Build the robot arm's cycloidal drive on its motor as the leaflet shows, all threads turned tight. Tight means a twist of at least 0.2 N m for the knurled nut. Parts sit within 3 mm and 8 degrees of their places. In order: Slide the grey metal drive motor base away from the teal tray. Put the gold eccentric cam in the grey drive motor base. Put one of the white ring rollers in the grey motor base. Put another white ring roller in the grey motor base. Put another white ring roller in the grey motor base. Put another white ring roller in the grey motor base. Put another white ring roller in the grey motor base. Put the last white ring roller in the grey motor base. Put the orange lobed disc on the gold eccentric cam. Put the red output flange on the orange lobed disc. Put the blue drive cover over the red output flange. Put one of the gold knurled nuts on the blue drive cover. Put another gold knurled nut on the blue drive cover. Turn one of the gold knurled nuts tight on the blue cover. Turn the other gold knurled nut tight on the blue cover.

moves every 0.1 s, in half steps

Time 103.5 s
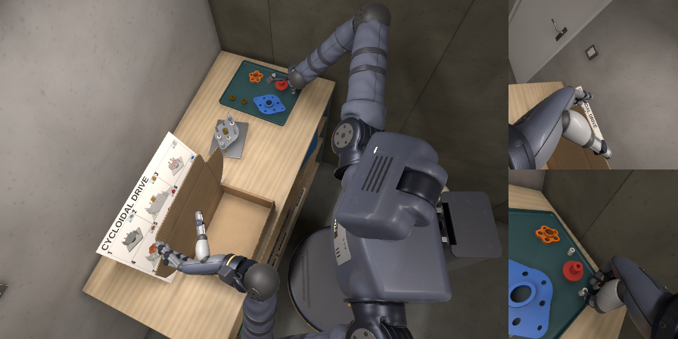C565 R508786465500600505501495600011t516529624i515565626m507544574r490540566l479539560e560678430 L436688296449505586582473550096t515512623i521394624m504394625r487393622l472396602e477747227

Re524522498
Re524520498
Re526524497
Re528526496
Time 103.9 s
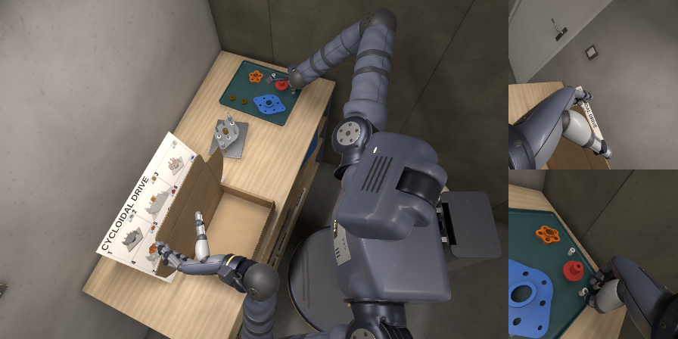C565 R508786465500600505500495600011t516529624i515565626m507544574r490540566l479539560e565683429 L435688296449505586582473550096t515512623i521394624m504394625r487393622l472396602e477747227

Re525528495
Re527528494
Re528528493
Re524532494
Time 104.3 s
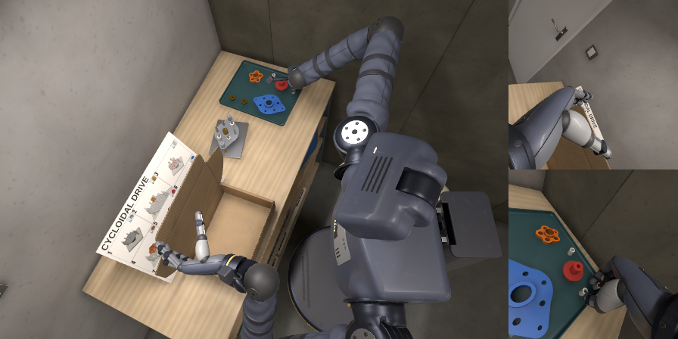C565 R508786465500600505500495600011t516529624i515565626m507544574r490540566l479539560e571689428 L435688296449505586582473550096t515512623i521394624m504394625r487393622l472396602e477747227

Re526534493
Re526540490 Le500500500
Re525540488
Re524546486
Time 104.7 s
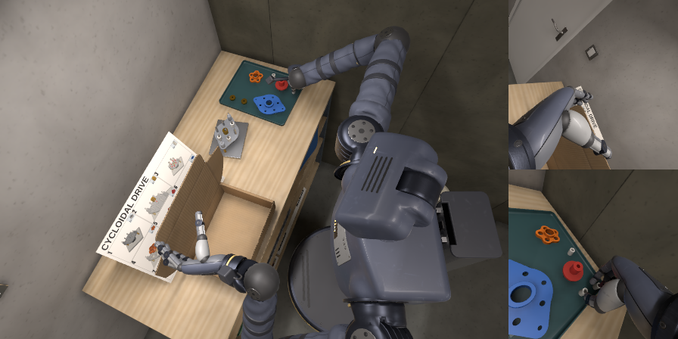C565 R508786465500600505500495600011t516529624i515565626m507544574r490540566l479539560e576697426 L435688296449505586582473550096t515512623i521394624m504394625r487393622l472396602e477747227

Re527552483
Re524552482
Re521556479
Re521558477
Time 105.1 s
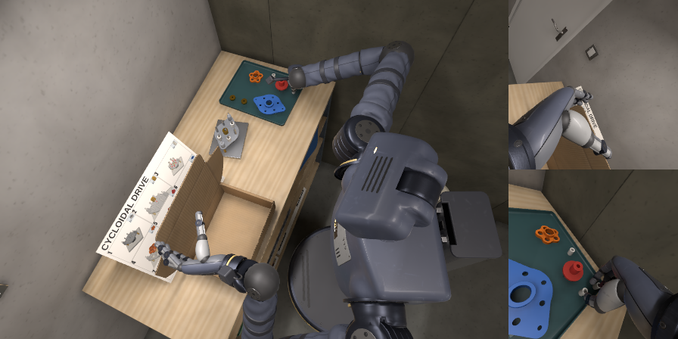C565 R508786465500600505501495600011t516529624i515565626m507544574r490540566l479539560e582708422 L436688296449505586582473550096t515512623i521394624m504394625r487393622l472396602e477747227

Re518560474
Re514564472
Re510566469
Re507568467
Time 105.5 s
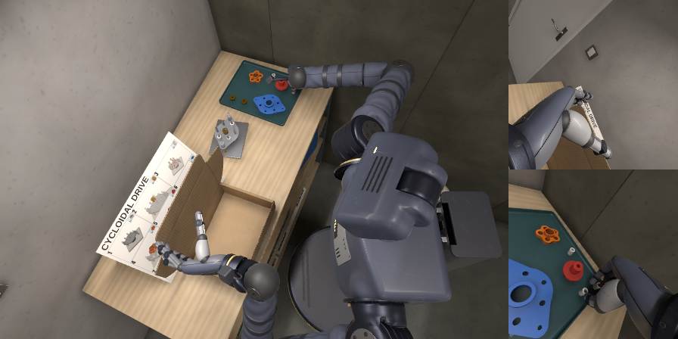C565 R508786465500600505501495600011t516529624i515565626m507544574r490540566l479539560e585722416 L436688296449505586582473550096t515512623i521394624m504394625r487393622l472396602e477747227

Re502556471
R499500498
hold
hold
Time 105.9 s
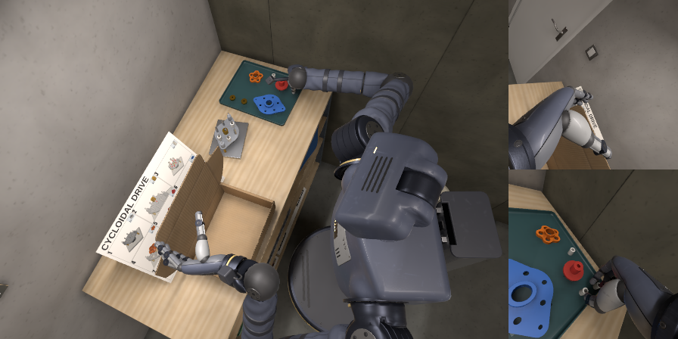C565 R508786465500600505501495600011t516529624i515565626m507544574r490540566l479539560e585729412 L435688296449505586582473550096t515512623i521394624m504394625r487393622l472396602e477747227

hold
R503516501
R503534501500502500500
R502536499
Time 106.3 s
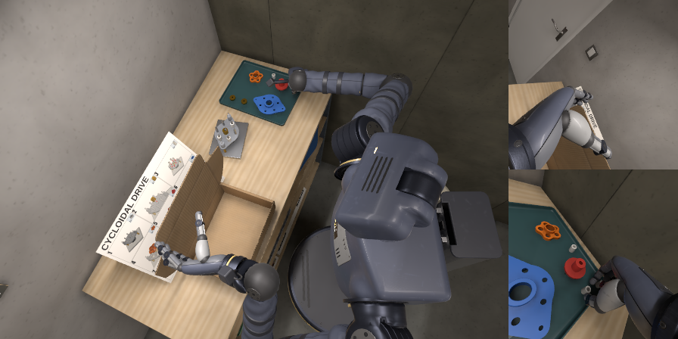C565 R509791465500600505501495600011t516529624i515565626m507544574r490540566l479539560e585730412 L436688296449505586582473550096t515512623i521394624m504394625r487393622l472396602e477747227

R499528498
R500516500e497512495
hold
hold
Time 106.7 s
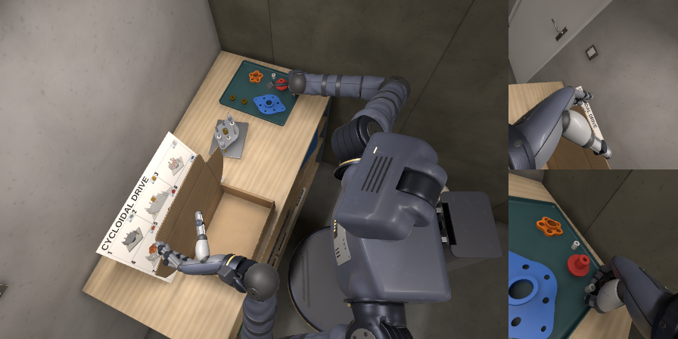C565 R509794465500600505501495600011t516529624i515565626m507544574r490540566l479539560e584732411 L436688296449505586582473550096t515512623i521394624m504394625r487393622l472396602e477747227

hold
Rt500503501i501494500
Rt500504501
R500500500t500504500i501493500
Rt499506500i500493500
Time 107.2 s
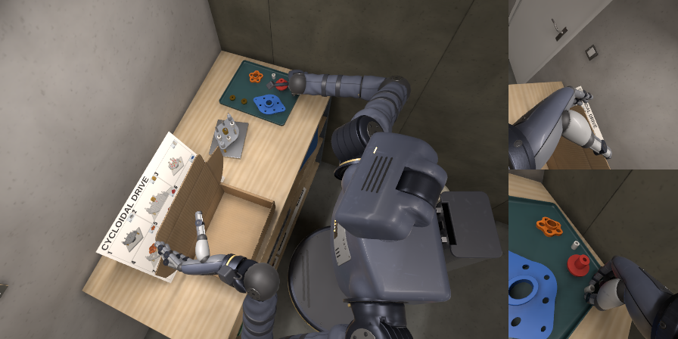C565 R509794465500600505501495600005t516532625i516560626m507544574r490540566l479539560e584731411 L435688296449505586582473550096t515512623i521394624m504394625r487393622l472396602e477747227

Rt499503499i500497499
Rt500508498i501493497m500500499r500500499l500500499
Rt501514495i502488494m500500497r500500497l500500497
Rt502516494i503485494
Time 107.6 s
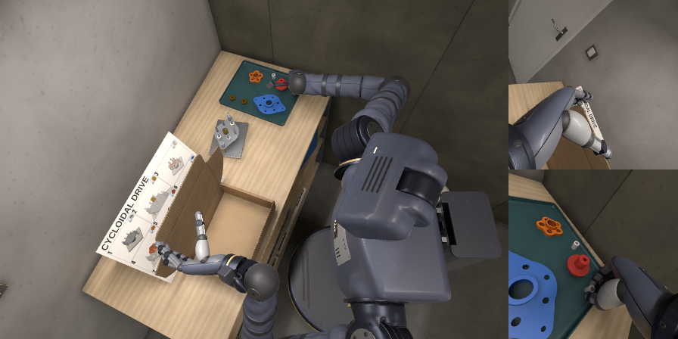C565 R509794465500600505501495600003t515533625i516558625m507544573r490540565l479539559e584731411 L435688296449505586582473550096t515512623i521394624m504394625r487393622l472396602e477747227

Rt502515495m500500497r500500497
Rm500500497r500500497l501501498
Rm500500497l501501498
Rm500500497r500500497l501501498
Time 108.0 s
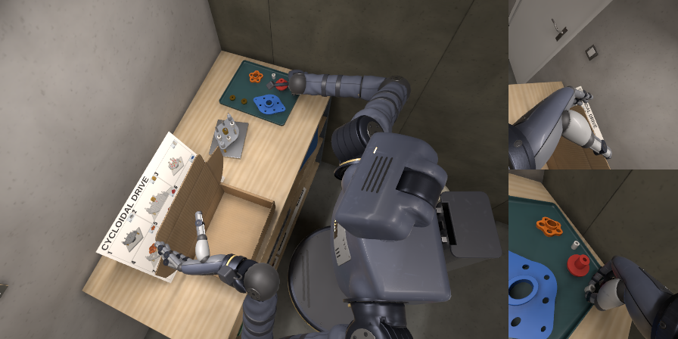C565 R509794465500600505501495600003t515534624i517558625m507544569r490540561l479540555e584731411 L435688296449505586582473550096t515512623i521394624m504394625r487393622l472396602e477747227

Rm500500497r500500497l500500498
hold
R500496500m500500497r500501497l500500498
R500472500
R499444498500498500500t503515496m500500497l500501498
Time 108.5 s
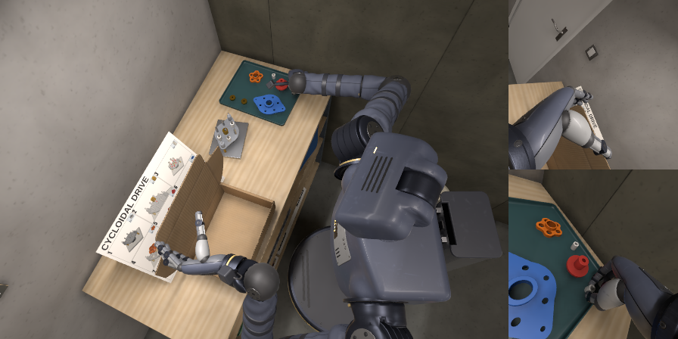C565 R509792466500600505501495600003t515534624i517558625m507544565r491541557l479540553e584731412 L435688296449505586582473550096t515512623i521394624m504394625r487393622l472396602e477747227

R485426490500494500500
R465424478499488498500m500501498r499501499
R441444464499478498500e478484522
R421468452500470500500e468490525
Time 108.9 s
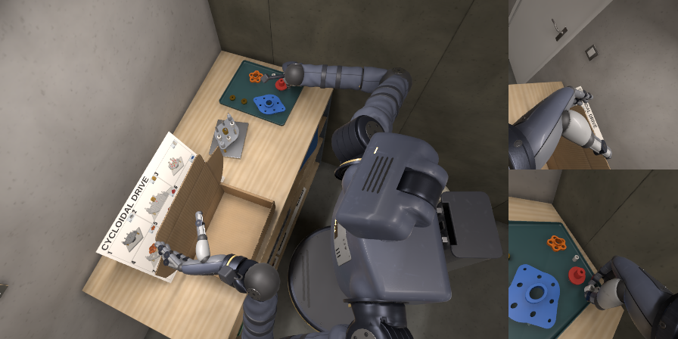C565 R503778462500600505495495600003t516534625i517558625m507545563r490542556l478541551e583726415 L436688296449505586582473550096t515512623i521394624m504394625r487393622l472396602e477747227

R412478448500466500500e457486530
R411480446500466500500e452480533
R413478445500466500500e444460540
R413478445500466500500e439432547
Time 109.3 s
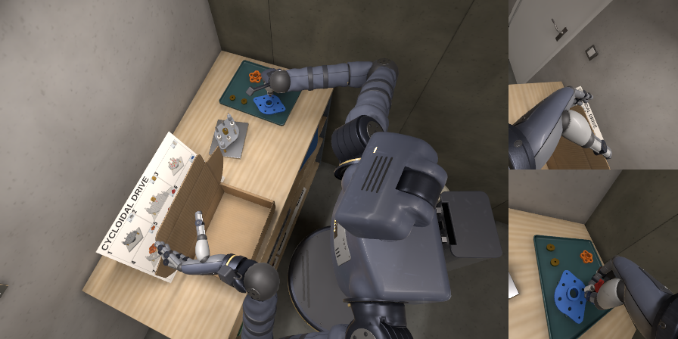C565 R482772450499600505467494594003t516534625i517558625m507545563r490542556l478541551e573721423 L435688296449505586582473550096t515512623i521394624m504394625r487393622l472396602e477747227

R413480445498468501500e430414548
R412480448498468501500e424416540
R412480448498466501500e418424529
R413482445500464500500e418438520
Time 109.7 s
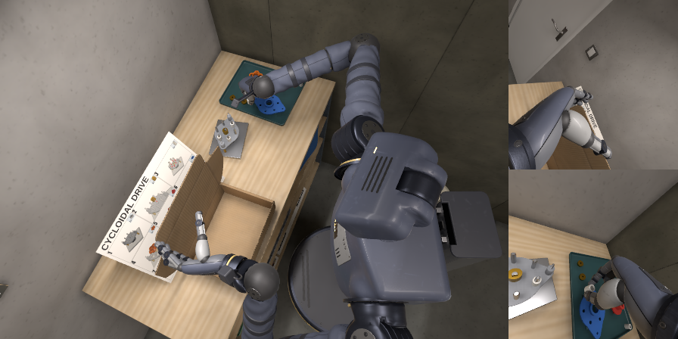C565 R463768438497600504445495583003t516534625i517558625m507545563r490542556l478541551e556703431 L435688296449505586582473550096t515512623i521394624m504394625r487393622l472396602e477747227

R412484444500466500500e415454513
R413488445499468503500
R422494454499470503500
R438502463500474500500
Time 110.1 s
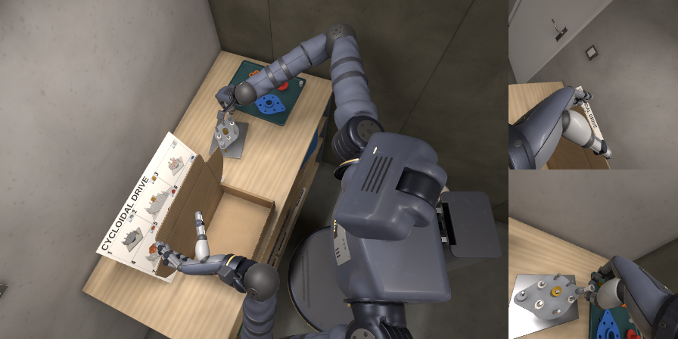C565 R445766427496600504426495567003t516534625i517558625m507545563r490542556l478541551e539695433 L435688296449505586582473550096t515512623i521394624m504394625r487393622l472396602e477747227

R461514476500484500500
R483524489
R496518497e492508498 Le500500500
R500508500e502510499
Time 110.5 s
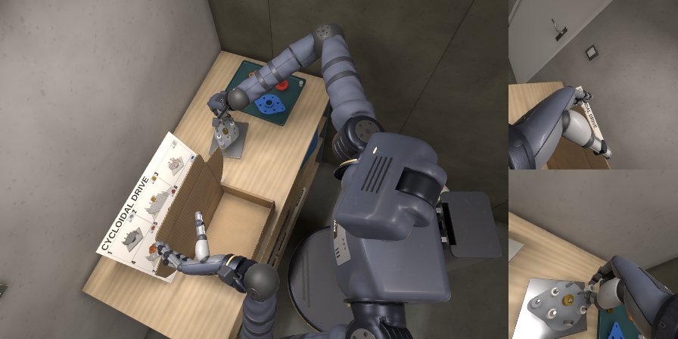C565 R439770423496600503422495562003t516534625i517558625m507545563r490542556l478541551e532694432 L435688296449505586582473550096t515512623i521394624m504394625r487393622l472396602e477747227

hold
hold
hold
hold
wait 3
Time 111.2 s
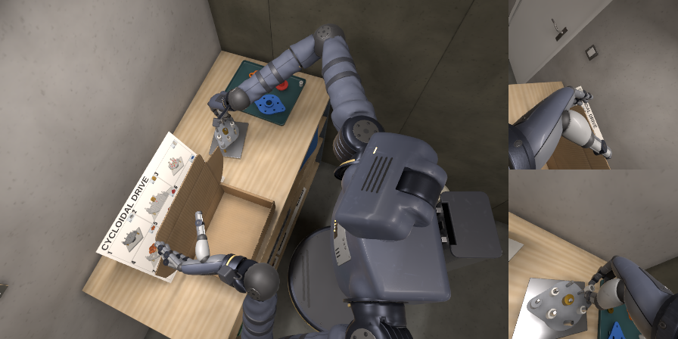C565 R439770424496600503422495562003t516534625i517558625m507545563r490542556l478541551e532694432 L435688296449505586582473550096t515512623i521394624m504394625r487393622l472396602e477747227

R499500498499500498500
R497502499498500497500t503515495r500501499l500501499
R497506499499500494500
R498508501
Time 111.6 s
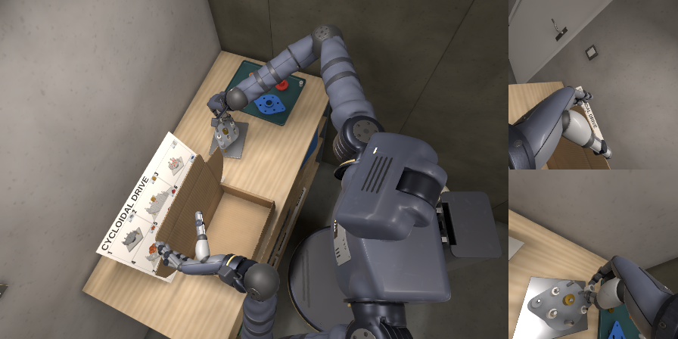C565 R439771423499600502422498562003t517534625i517558625m507545563r490542555l478542551e531694432 L435688296449505586582473550096t515512623i521394624m504394625r487393622l472396602e477747227

R500510500
R500512500
R502512499
R502510499
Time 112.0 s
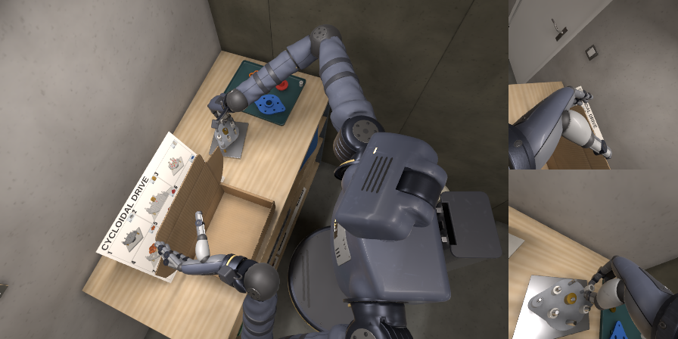C565 R439773423499600502422498562003t517534625i517558625m507545563r490543555l478542550e530694432 L436688296449505586582473550096t515512623i521394624m504394625r487393622l472396602e477747227

R500510500
R500512500
R500512500
R500510500
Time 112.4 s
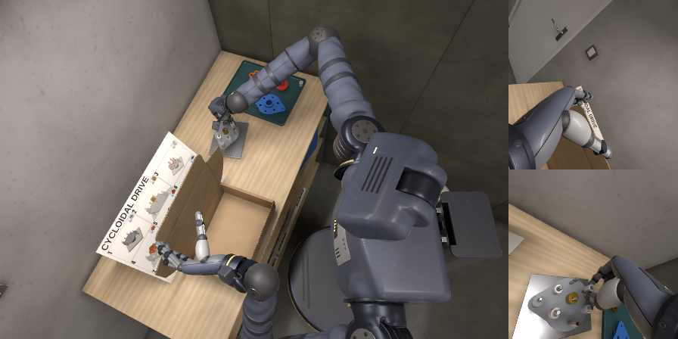C565 R439776424499600502422498562003t517534625i517558625m507545563r490543555l478542550e529695432 L435688296449505586582473550096t515512623i521394624m504394625r487393622l472396602e477747227

R500510500
R500510500
R500510500
R500512500
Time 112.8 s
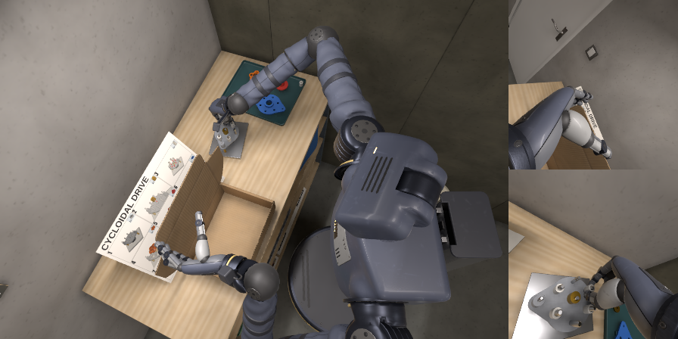C565 R439778424499600502422498562003t517534625i517558625m507545563r490543555l478542550e528695431 L436688296449505586582473550096t515512623i521394624m504394625r487393622l472396602e477747227

R500512500
R500512500
R500508500
hold
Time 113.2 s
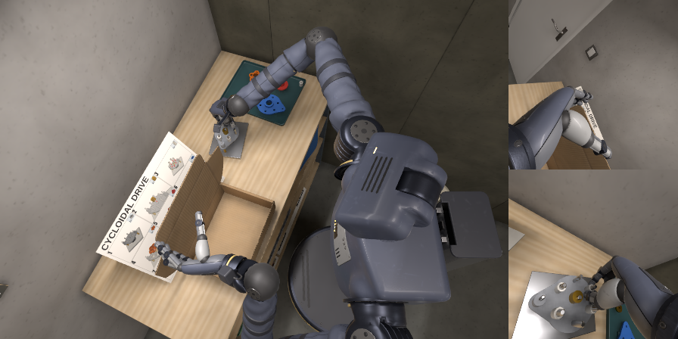C565 R439780424499600502422498562003t517534625i517558625m507545563r490543555l478542550e527695431 L436688296449505586582473550096t515512623i521394624m504394625r487393622l472396602e477747227

hold
Rt500508498i500493498
Rt500499500i500499500
Rt500498500i500501500
Rt500497500i500502500
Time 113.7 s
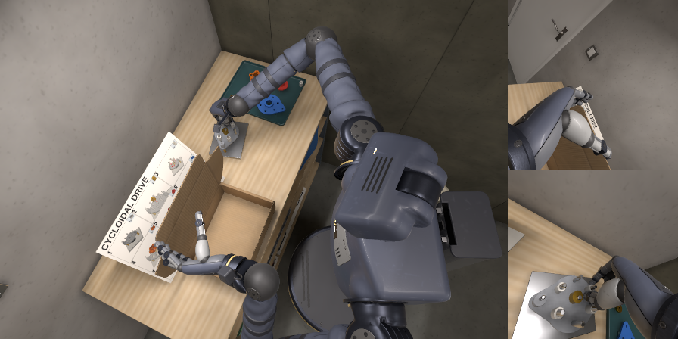C565 R439780424499600502422498562005t517532625i516559626m507545563r490543555l478542550e527695431 L435688296449505586582473550096t515512623i521394624m504394625r487393622l472396602e477747227

Rt500497500i500504500
Rt500497500i500504500
Rm500500502r500499502l500499501
Rt499499500i499502500m500498504r500498506l500499503
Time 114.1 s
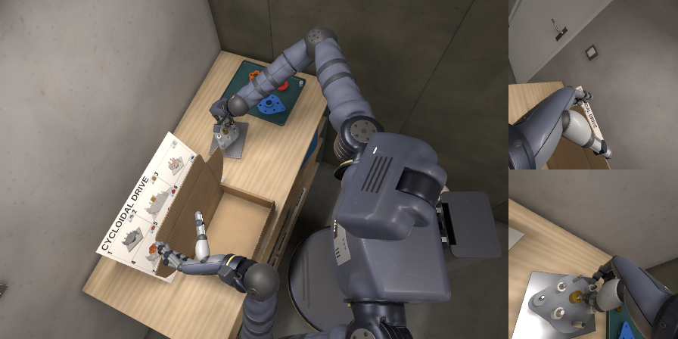C565 R439780424499600502422498562010t517529625i516563626m507545563r490543555l478542550e527695431 L435688296449505586582473550096t515512623i521394624m504394625r487393622l472396602e477747227

Rm500500506r500499505l501498506
Rm500499504r500499503l501499504
R500484500m500498505r500499505l501498504
R500458500m500498504r500499505l501498503
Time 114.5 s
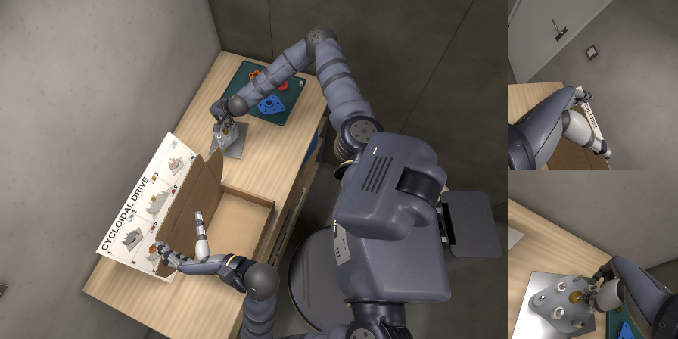C565 R439780424499600502422498562011t516529625i516564626m507544568r490541561l478540556e527695431 L435688296449505586582473550096t515512623i521394624m504394625r487393622l472396602e477747227

R509440511500504500500m499499504
R524438528500512500500l500500502
R541456550500520500500
R553482567501524502500m500501502
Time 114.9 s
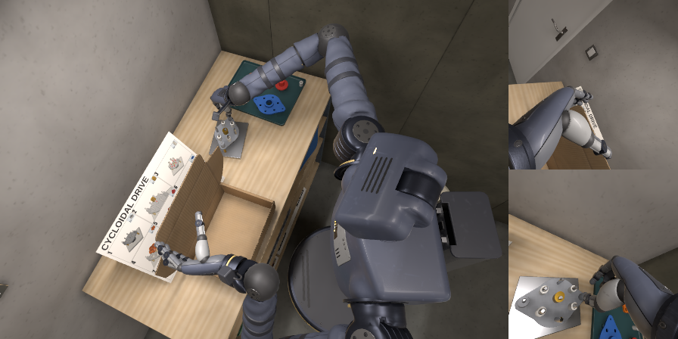C565 R442768428499600503426498567010t516529625i516564626m506542573r490540565l479538559e537695433 L435688296449505586582473550096t515512623i521394624m504394625r487393622l472396602e477747227

R561504578501528502500
R562516580500530500500
R562518580500530500500
R563520577501530502500
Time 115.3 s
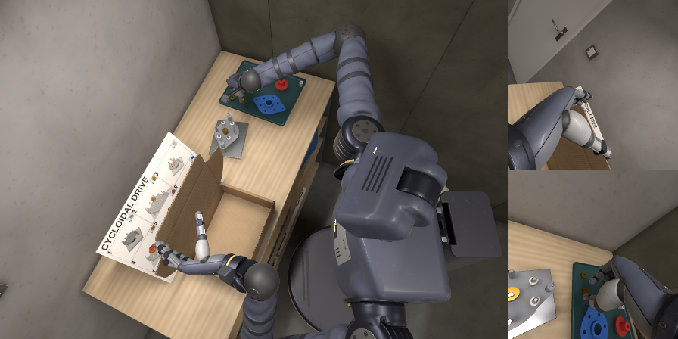C565 R457770446499600503443497582011t516529625i516564626m506543574r490540566l478539559e548697433 L435688296449505586582473550096t515512623i521394624m504394625r487393622l472396602e477747227

R563522577503530501500
R561522578502530499500e531508494
R561522578500530500500
R560522576501530502500
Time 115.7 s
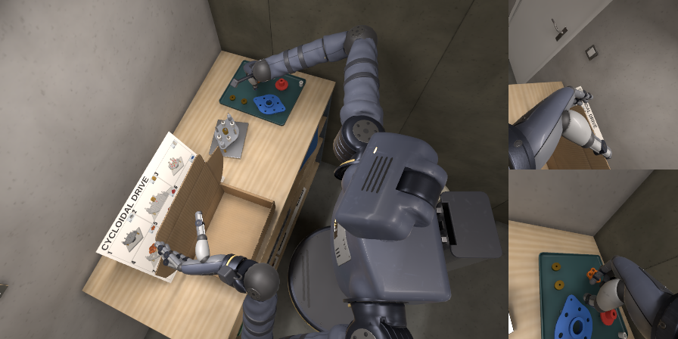C565 R470774463499600503463496593011t516529625i516564626m506543574r490540566l478539559e556698432 L435688296449505586582473550096t515512623i521394624m504394625r487393622l472396602e477747227

R563524577503530501500
R561522578503528501500
R558524571500526500500
R550526561500524500500
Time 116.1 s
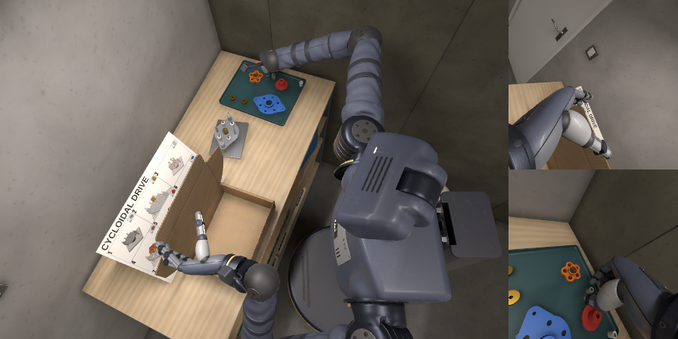C565 R482779478499600505481495598011t516529625i516564626m506543574r490540566l478539559e558698431 L436688296449505586582473550096t515512623i521394624m504394625r487393622l472396602e477747227

R533528543501518502500
R517532523
R506524506502502499500
R500512500
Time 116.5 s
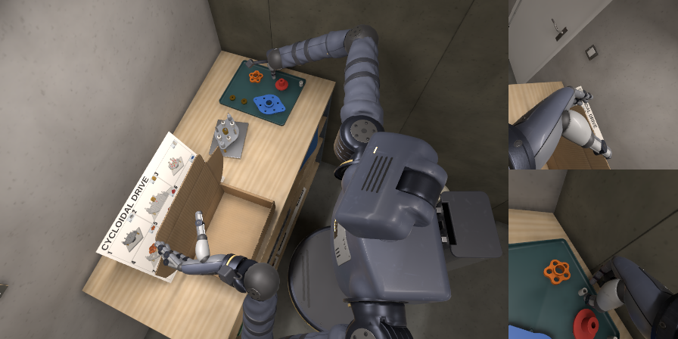C565 R488786486499600504492496600011t516529625i516564626m506543574r490540566l478539559e555698432 L436688296449505586582473550096t515512623i521394624m504394625r487393622l472396602e477747227

hold
hold
hold
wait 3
R502516499
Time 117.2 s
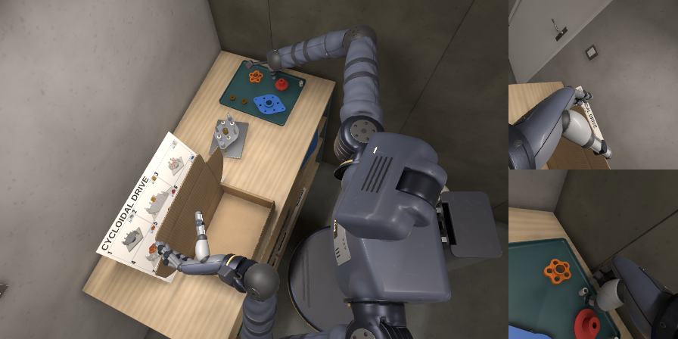C565 R488786486500600505492495600011t516529625i516564626m506543574r490540566l478539559e555697432 L435688296449505586582473550096t515512623i521394624m504394625r487393622l472396602e477747227

R503532501
R501534502e469494506
R501528502e472494504
R499516498
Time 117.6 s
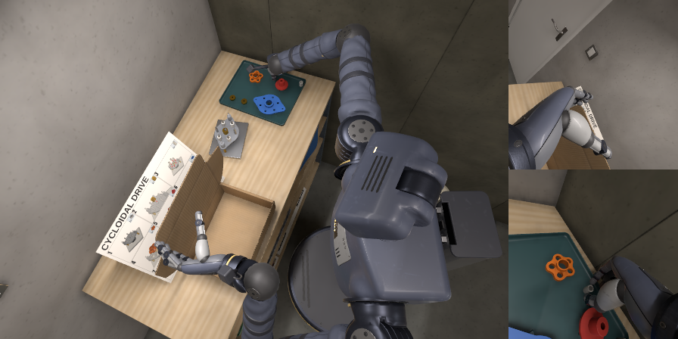C565 R489793486500600505492495600011t516529625i516564626m506543574r490540566l478539559e549696433 L435688296449505586582473550096t515512623i521394624m504394625r487393622l472396602e477747227

hold
hold
hold
Rt499506500i500495500
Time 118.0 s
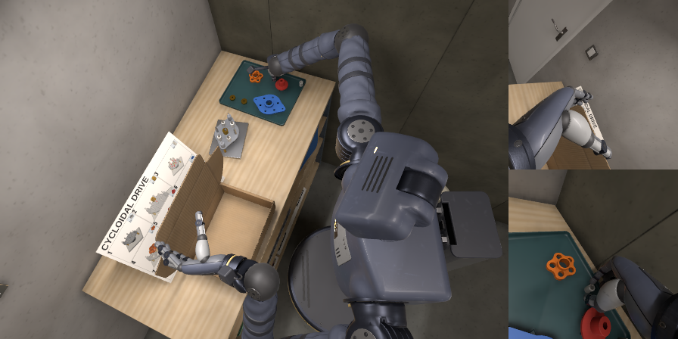C565 R489794486499600505492495600011t516529625i516564626m506543574r490540566l478539559e549697433 L436688296449505586582473550096t515512623i521394624m504394625r487393622l472396602e477747227

Rt499507500i500494500
Ri500494500
Rt500507499i501493499
Rt501506498i501493498m500500499
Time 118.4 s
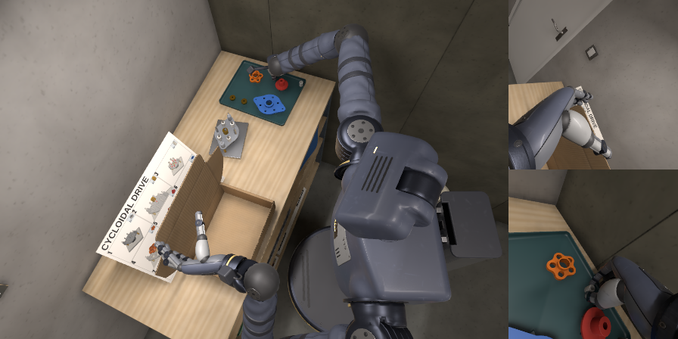C565 R488794486499600505492495600004t515533625i515560626m506543574r490540566l478539559e549697433 L435688296449505586582473550096t515512623i521394624m504394625r487393622l472396602e477747227

Rt501511496i502489496m500500497r500501498l500501498
R500502500t502516494i503485494r500500497l501500497
Rm500500497l501501497
Ri502485495m500500497r500500497l501501498
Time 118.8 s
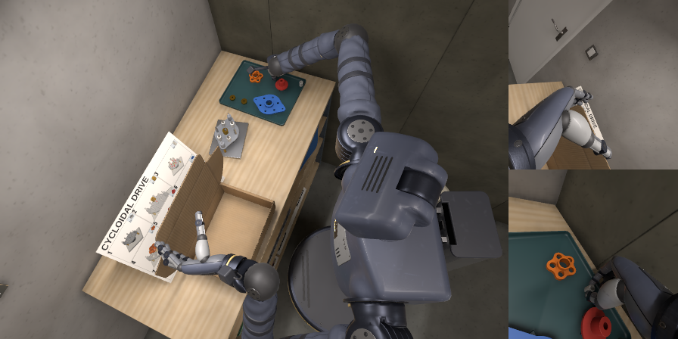C565 R488794486499600505492495600002t515535624i517559626m506544572r490540563l479539557e549697433 L435688296449505586582473550096t515512623i521394624m504394625r487393622l472396602e477747227

Rm500500497r500500497l501501498
Rm500500497l500500498
Rm500500497r500500497l500500498
R500496500
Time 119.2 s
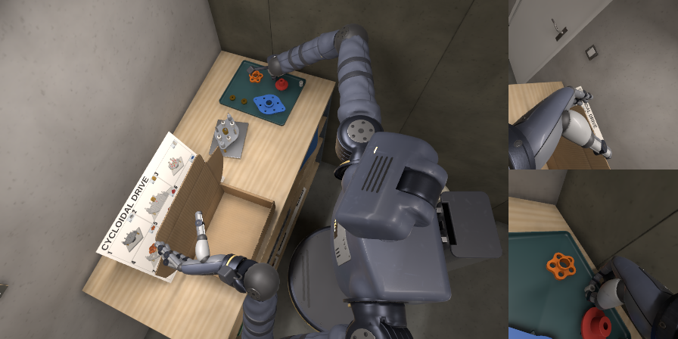C565 R488794486499600505492495600002t515535624i516559626m506544568r490540560l479540554e549697433 L435688296449505586582473550096t515512623i521394624m504394625r487393622l472396602e477747227

R502470499m500500497r500501497l500501498
R498442497e537490496 Le498500501
R483426477500504500500m500500497l500501498
R466428455500506500500r500501499
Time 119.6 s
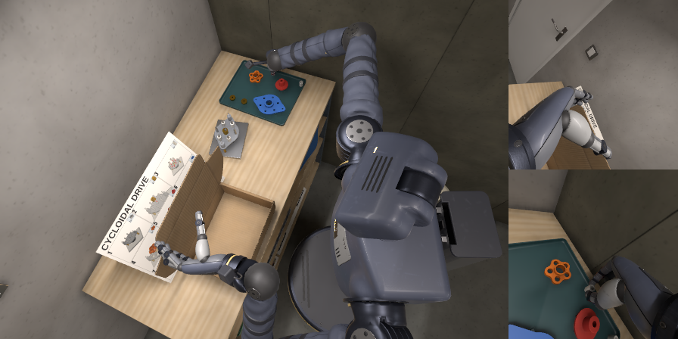C565 R487784484500600505493495600002t515535624i516559626m506544565r490541557l478541552e554695432 L436688296449505586582473550096t515512623i521394624m504394625r487393622l472396602e477747227

R445446434500508500500
R437468423500508500500m500501498r500501499
R431478417500510500500
R431478417500510500500
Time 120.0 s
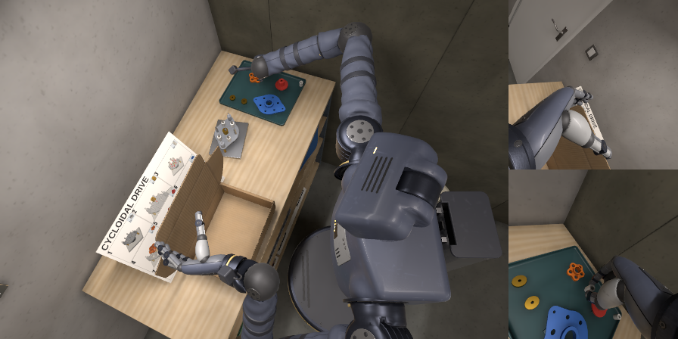C565 R477775471499600505498494600002t515535624i516559626m506545563r490542557l478541551e549695433 L435688296449505586582473550096t515512623i521394624m504394625r487393622l472396602e477747227

R432476414499510498500i503484494r499501499
R435476415499510498500
R433476416500508500500
R433478416498508501500
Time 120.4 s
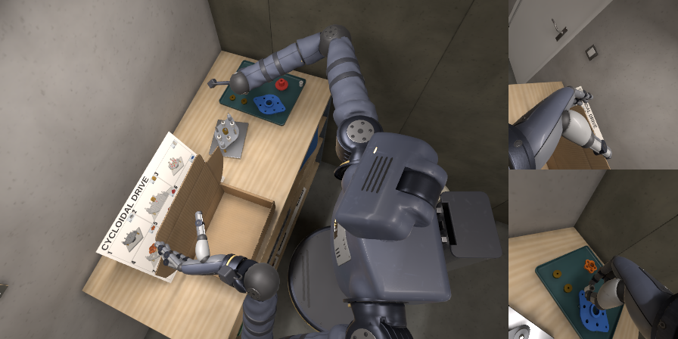C565 R462770453500600506506494600002t515535624i516559626m506545562r490543556l478541551e535696432 L436688296449505586582473550096t515512623i521394624m504394625r487393622l472396602e477747227

R431482417498510501500e415498487
R433486416499510498500e406496479
R432490414499510498500e405494473
R433496416500510500500e405498465
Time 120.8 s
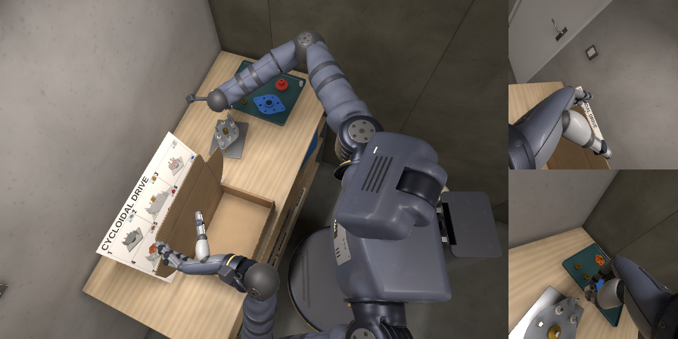C565 R446766432500600505514495599002t515535624i516559626m506545562r490543556l478541551e515696428 L435688296449505586582473550096t515512623i521394624m504394625r487393622l472396602e477747227

R436500421500510500500e412498462
R445504430500508500500
R462514452500506500500
R482522476
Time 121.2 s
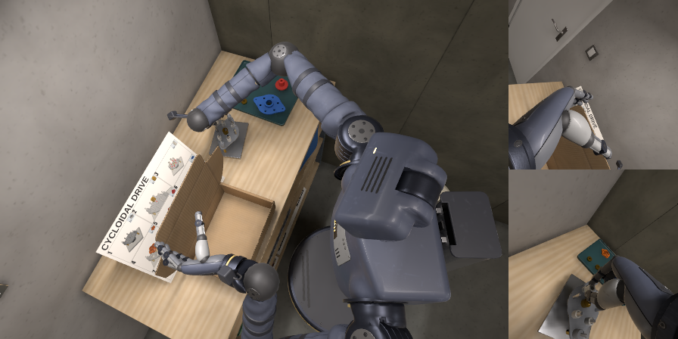C565 R434768418501600505520495598002t515535624i516559626m506545562r490543556l478541551e499696420 L435688296449505586582473550096t515512623i521394624m504394625r487393622l472396602e477747227

R492516490
R499506498
hold
hold
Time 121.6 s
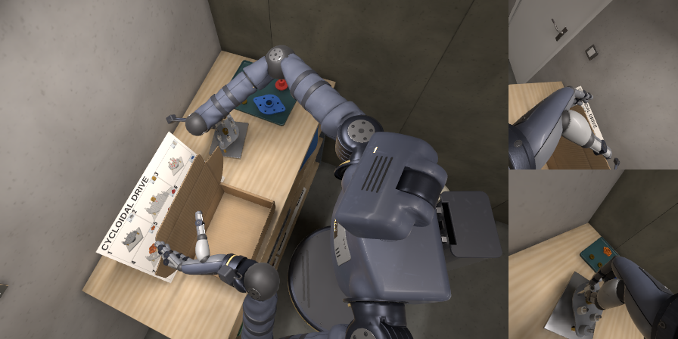C565 R433770417501600505520495598002t515535624i516559626m506545562r490543556l478541551e498697419 L436688296449505586582473550096t515512623i521394624m504394625r487393622l472396602e477747227

hold
R500500500
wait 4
R499504498502500499500
R499506498503500498500
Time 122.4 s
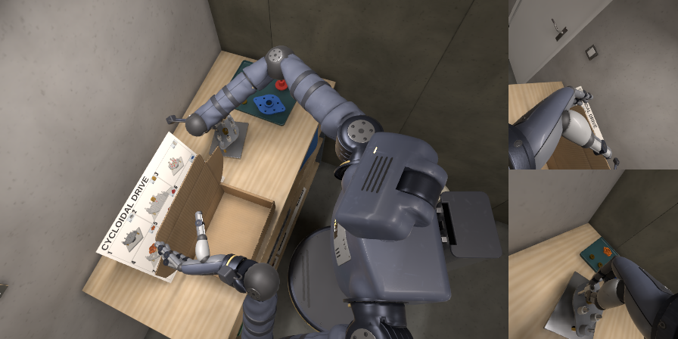C565 R433770417501600505520494598002t515535624i516559626m506545562r490543556l478541551e497698419 L435688296449505586582473550096t515512623i521394624m504394625r487393622l472396602e477747227

R499508498
R500510500
R500512500
R502512499
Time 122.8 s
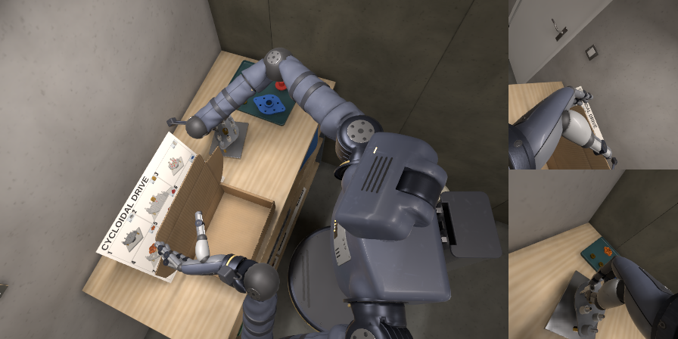C565 R433773416502600507520493598002t515535624i516559626m506545562r490543556l478541551e496699418 L435688296449505586582473550096t515512623i521394624m504394625r487393622l472396602e477747227

R500510500
R500510500
R500510500t503515495
R500510500
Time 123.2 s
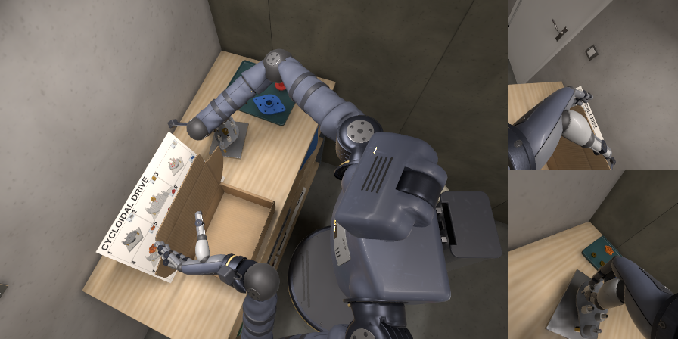C565 R433775416502600507520493598002t515535624i516559626m506545562r490543556l478541551e496700418 L435688296449505586582473550096t515512623i521394624m504394625r487393622l472396602e477747227

R500510500
R500510500
R500510500
R500510500
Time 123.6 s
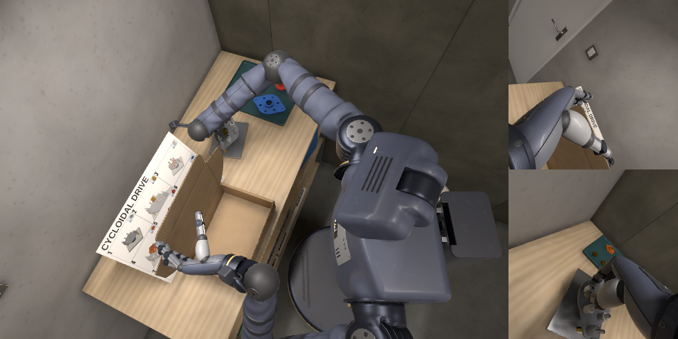C565 R433777417502600507520493598002t516535624i516559626m506545562r490543556l478541551e496701418 L435688296449505586582473550096t515512623i521394624m504394625r487393622l472396602e477747227

R500512500
R500512500
R498510501
R498508501
